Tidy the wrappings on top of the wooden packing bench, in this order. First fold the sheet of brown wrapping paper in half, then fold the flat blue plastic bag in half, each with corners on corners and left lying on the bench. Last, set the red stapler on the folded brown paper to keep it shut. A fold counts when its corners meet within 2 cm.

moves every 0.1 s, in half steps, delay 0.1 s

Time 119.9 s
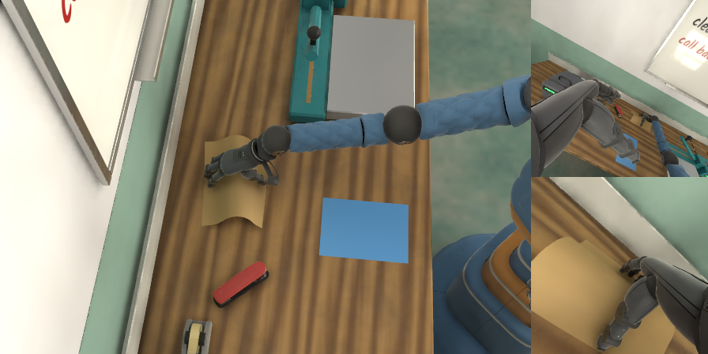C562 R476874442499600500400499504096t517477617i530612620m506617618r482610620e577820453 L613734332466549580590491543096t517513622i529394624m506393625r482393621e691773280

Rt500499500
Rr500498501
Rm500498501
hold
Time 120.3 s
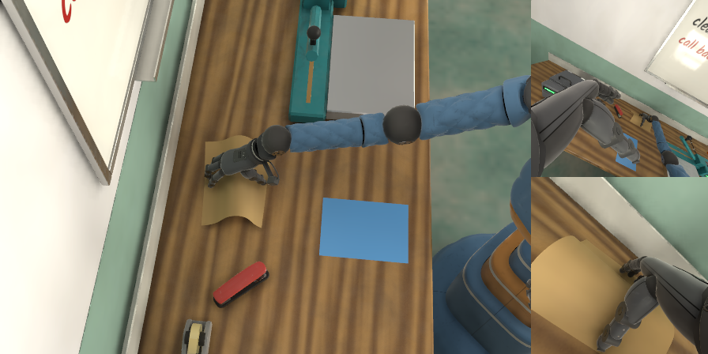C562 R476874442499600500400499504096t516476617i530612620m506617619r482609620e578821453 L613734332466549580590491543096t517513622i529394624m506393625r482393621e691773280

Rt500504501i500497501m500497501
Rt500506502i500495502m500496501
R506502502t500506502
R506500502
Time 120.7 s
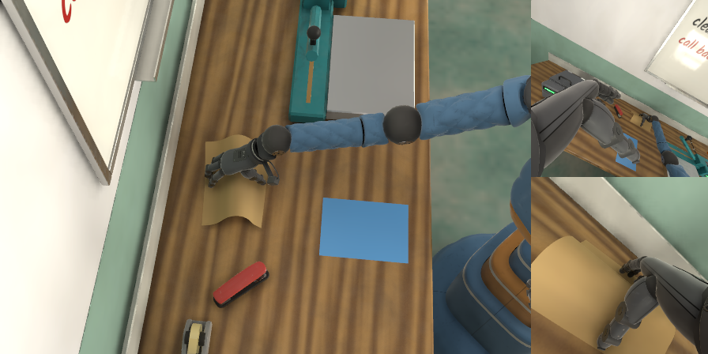C562 R476874443499600500400499504096t516479618i530610621m506615619r482608621e577821453 L613734332466549580590492543096t517513622i529394624m506393625r482393621e691773280

R506498502t500506502i500494503m500495503r500497500
R506494500
R508492500t500505501i500494502r500497500
R508492500t500504501i500495502m500496502r500498500
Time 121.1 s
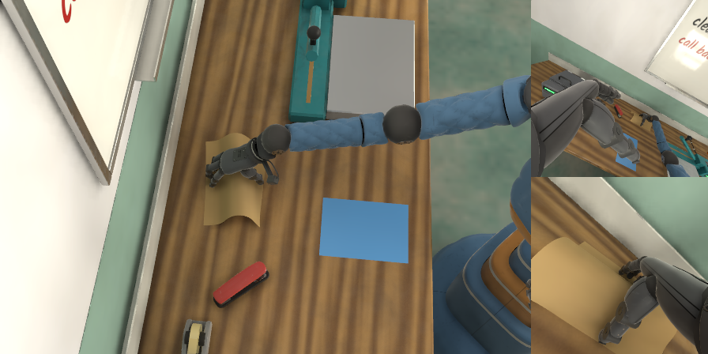C562 R476873443499600500400499504096t517484620i529607623m506612621r482606621e577820453 L613734332466549580590491543096t517513622i529394623m506393625r482393621e691773280

R506490502
R504488502t500504502i500496502m500496502r500497500
R504488500
R504490498i500497501
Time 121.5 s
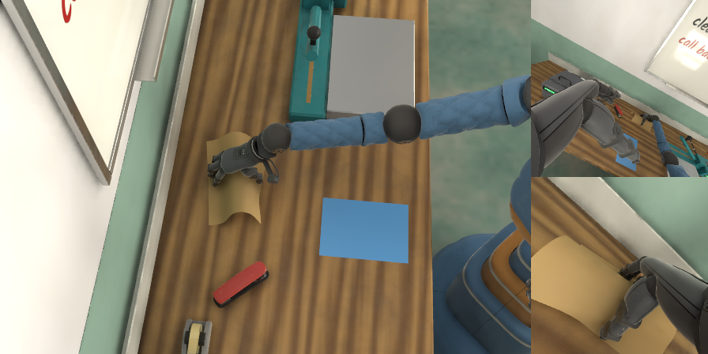C562 R476872443500600500400500505096t517489621i529602625m506607624r482602621e578821454 L613734332466549580590491543096t517513622i529394624m506393625r482393621e691773280

R504492500t500503501i500498501m500497501r500497500
R504492500t500503501
Ri500499500
Rt500506503i500496501m500493500r500497500
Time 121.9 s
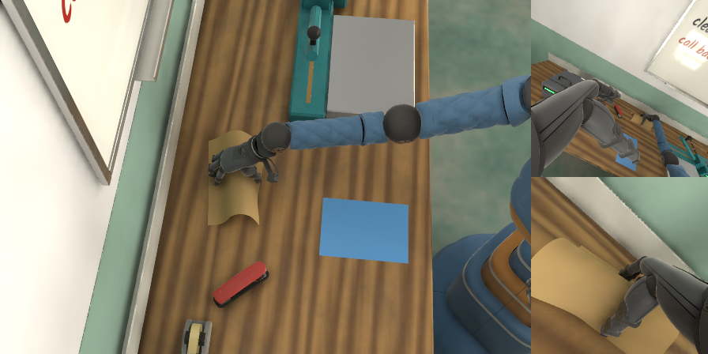C562 R476871443500600500400500505093t517492622i528598626m506604625r483599621e578821454 L613734332466549580590491543096t517513622i529394624m506393625r482393621e691773280

Rt500507503i499493500r501493500
hold
hold
Rt500503501i500499499m500498500r500498500
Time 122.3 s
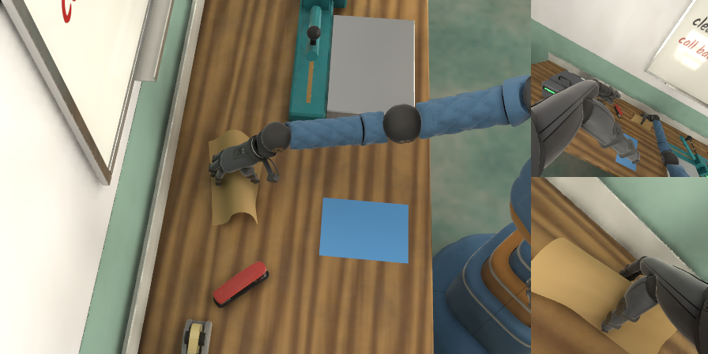C562 R476871443500600500400500505080t517498625i528591626m506598625r483593621e578821454 L613734332466549580590491543096t517513622i529394624m506393625r482393621e691773280

hold
Ri500499500r500498500
Rt500502500i500499500m500499500
Rm500499500
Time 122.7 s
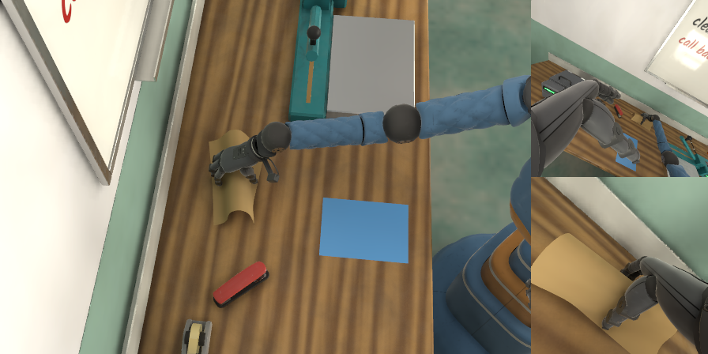C562 R476871443500600500400500505076t517501625i528590626m506596625r483591621e578821454 L613734332466549580590491543096t517513622i529394624m506393625r482393621e691773280

Ri500499500r500499500
Rt500501500i500499500m500498500r500498500
R504496500500500502500i500498500
R504492500500500508500t500501500
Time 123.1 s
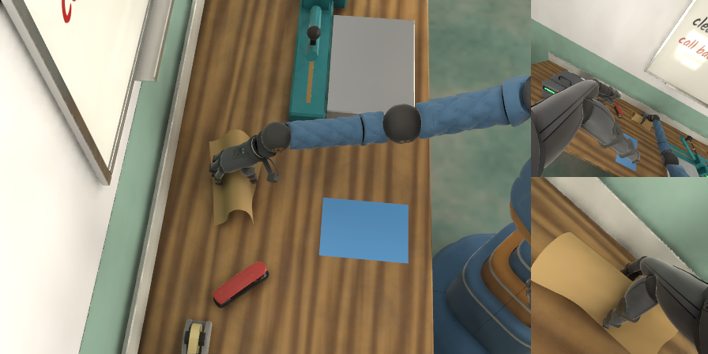C562 R476871443500600500400500505073t517502625i527589625m506594625r484589621e578821454 L613734332466549580590491543096t517513622i529394624m506393625r482393621e691773280

R506490500501500512500t500501500m500499500
R506488500499500510500t500501500i500499500r500499500
R504486500
R504488502t500501500m500499500
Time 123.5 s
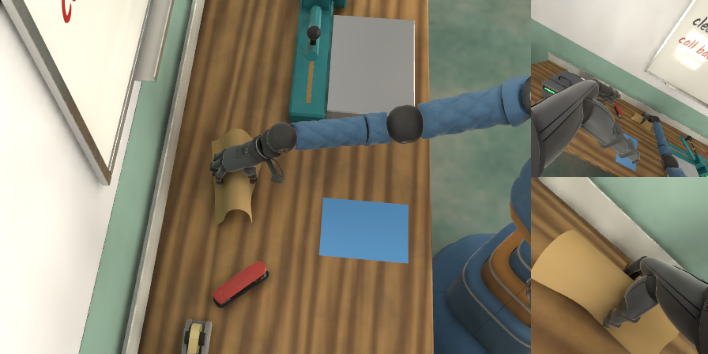C562 R476869443493600500400493505071t517503625i527588625m506593625r484588621e580825456 L613734332466549580590491543096t517513622i529394624m506393625r482393621e691773280

R504490500i500499500 L504498500
R504492500
Rr500499500
Rt500501500i500499500m500499500
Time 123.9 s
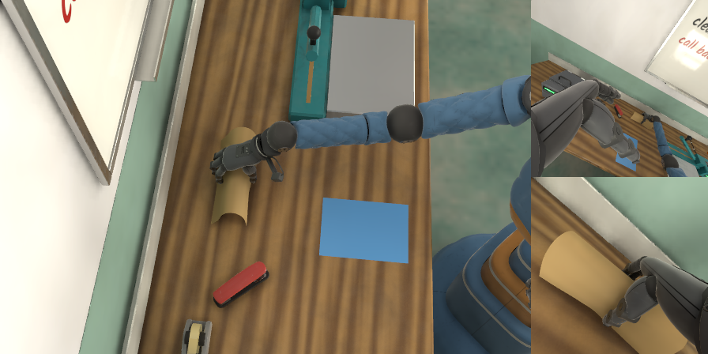C562 R476868443493600500400493505070t517504625i527587625m506593625r484588621e580825457 L613734332466549580590491543096t517513622i529394624m506393625r482393621e691773280

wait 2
Rr500499500
Ri500499500
hold
Rt499493499i501507499m500506499r499507500
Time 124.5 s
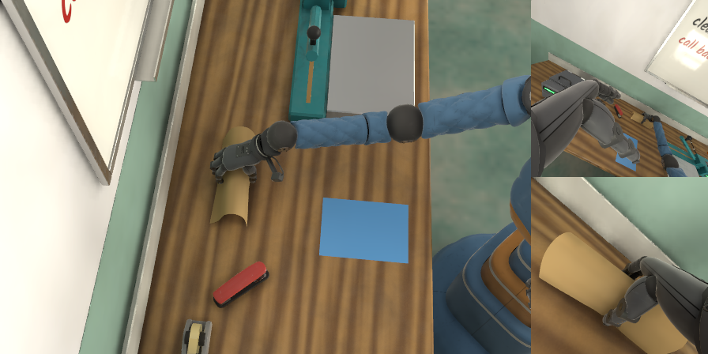C562 R476868443493600500400493505068t517505625i527586625m506592625r484587621e580825457 L613734332466549580590491543096t517513622i529394624m506393625r482393621e691773280

R504498500500500498500t499479495i502522495m500519496r498521497
Rt499470490i503529491m500521494r497528494
R502498500502500498500t500475490i503525490m500521492
Rm500513494r499515494
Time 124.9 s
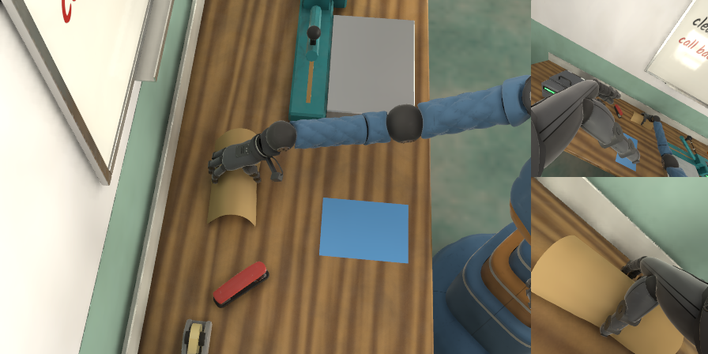C562 R476869443495600500400495505096t516481619i530611619m506611620r482611617e580824456 L613734332466549580590491543096t517513622i529394624m506393625r482393621e691773280

R504496500500500500500
R504498500t500497499
R504498500
hold
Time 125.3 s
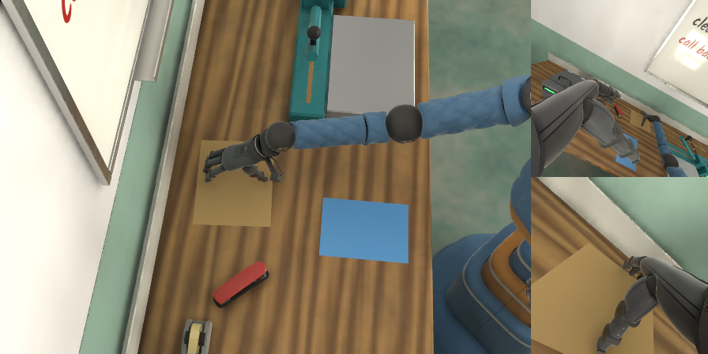C562 R476869443495600500400495505096t517474616i531620614m506621616r481621612e580824456 L613734332466549580590491543096t517513622i529394624m506393625r482393621e691773280

R504498500
hold
R504498500
R504498500
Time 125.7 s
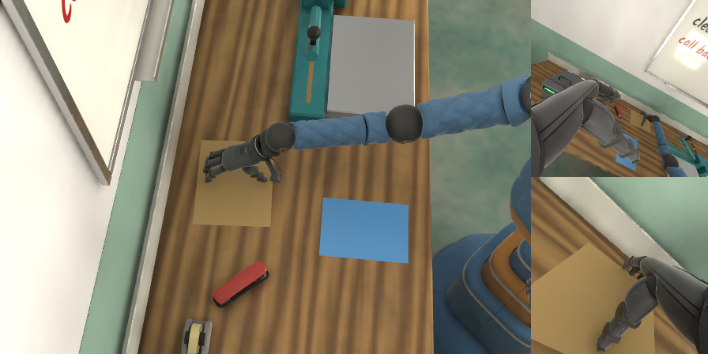C562 R476870443495600500400495505096t517476617i531620614m506621616r481621612e580824456 L613734332466549580590491543096t517513622i529394624m506393625r482393621e691773280

R504498500
R504500500
R504502500
R504502500
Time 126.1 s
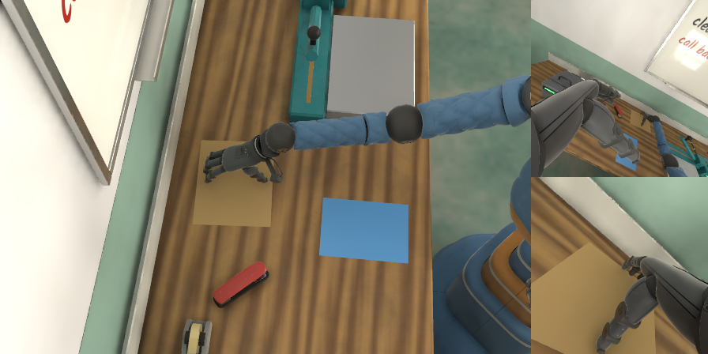C562 R476870443495600500400495505096t517475617i531620614m506621616r481621612e580824456 L613734332466549580590491543096t517513622i529394624m506393625r482393621e691773280

R504502500
R504500500
R504500500
R504500500
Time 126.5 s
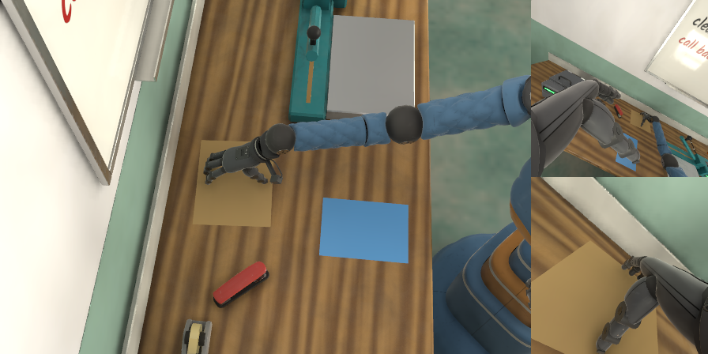C562 R476872443495600500400495505096t517475616i531620614m506621616r481621612e580824455 L613734332466549580590491543096t517513622i529394624m506393625r482393621e691773280

R504500500
hold
hold
hold
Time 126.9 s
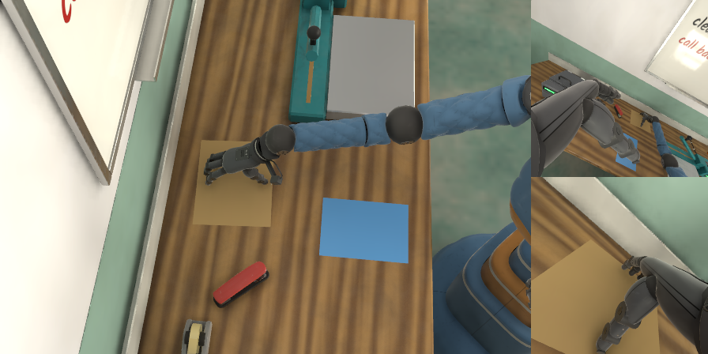C562 R476872443495600500400495505096t517474616i531620614m506621616r481621612e580825455 L613734332466549580590491543096t517513622i529394624m506393625r482393621e691773280

R500492504500500498500t500502500i500497503m500496504r501495504
R498488506500498496500t500508503i499491506m500490507r501489507
R496488506500498496500t500509504i499489508m500488508r501487508
R496490502500500496500t500510504i499489506m500494503r501494503
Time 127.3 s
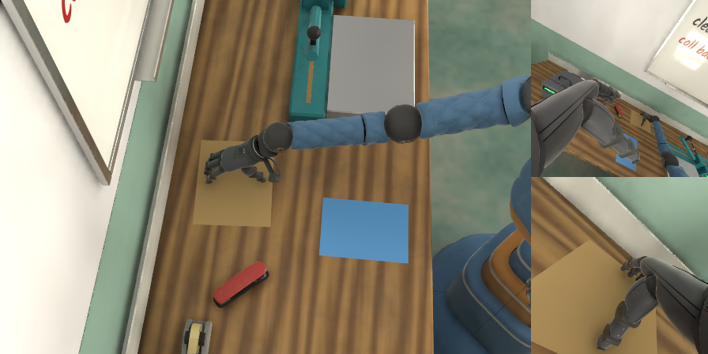C562 R475871444498600500400498504096t517480619i530613620m506612622r482611619e578821454 L613734332466549580590491543096t517513622i529394624m506393625r482393621e691773280

R498490500t500506503i499494503m500494502r500495502
R500494500500500498500t500503501i500496502
R502498500t500501501
R502498500t500501501
